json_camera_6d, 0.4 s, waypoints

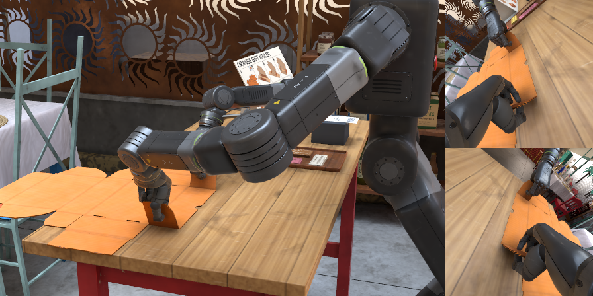R -50 83 1620, 0 96 29, -49 25 -83, 0, tips 17 34 107, 19 52 106, 6 43 68, -10 41 62, -21 40 55. L -136 159 1369, -1 96 29, -11 28 -95, 0, tips 18 -33 107, 19 -51 107, 6 -44 70, -10 -41 64, -21 -39 56. Base. Camera 574, 0 -96 -29
{"right": {"position": [-0.050, 0.083, 1.620], "rotation": [0.869, 0.146, -0.472, -0.494, 0.251, -0.832], "gripper": 0.000, "thumb": [0.017, 0.034, 0.107], "index": [0.019, 0.052, 0.106], "middle": [0.006, 0.043, 0.068], "ring": [-0.010, 0.041, 0.062], "little": [-0.021, 0.040, 0.055]}, "left": {"position": [-0.136, 0.159, 1.369], "rotation": [0.994, 0.035, -0.100, -0.106, 0.284, -0.953], "gripper": 0.000, "thumb": [0.018, -0.033, 0.107], "index": [0.019, -0.051, 0.107], "middle": [0.006, -0.044, 0.070], "ring": [-0.010, -0.041, 0.064], "little": [-0.021, -0.039, 0.056]}, "base": [0.000, 0.000, 0.000]}

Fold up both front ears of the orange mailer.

{"right": {"position": [-0.029, 0.085, 1.619], "rotation": [0.865, 0.149, -0.478, -0.501, 0.249, -0.829], "gripper": 0.000, "thumb": [0.018, 0.043, 0.101], "index": [0.020, 0.046, 0.103], "middle": [0.007, 0.043, 0.063], "ring": [-0.010, 0.042, 0.058], "little": [-0.021, 0.041, 0.053]}, "left": {"position": [-0.116, 0.159, 1.369], "rotation": [0.995, 0.034, -0.096, -0.101, 0.285, -0.953], "gripper": 0.000, "thumb": [0.019, -0.040, 0.102], "index": [0.021, -0.044, 0.102], "middle": [0.006, -0.044, 0.066], "ring": [-0.010, -0.042, 0.060], "little": [-0.021, -0.040, 0.053]}, "base": [0.000, 0.000, 0.000]}
